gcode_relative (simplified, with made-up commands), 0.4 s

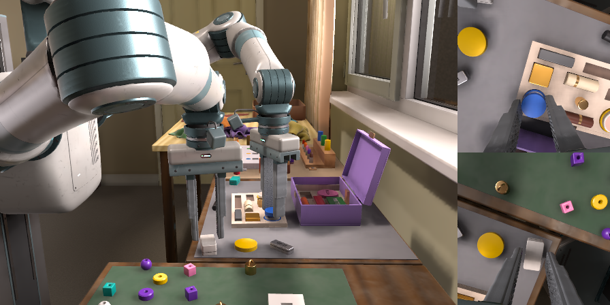R 416 -209 770, 0 0 -100, -99 -16 0, 35. L 551 -84 767, 0 0 -100, -42 91 0, 36. Base. Camera 466 -917 1091, -1 97 -23, 100 1 -2

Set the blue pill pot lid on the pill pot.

T1 G91 G1 X0.0 Y0.4 Z0.1
T2 G91 G1 X0.0 Y0.0 Z0.0 A0.0 B0.0 C0.0 S29.8
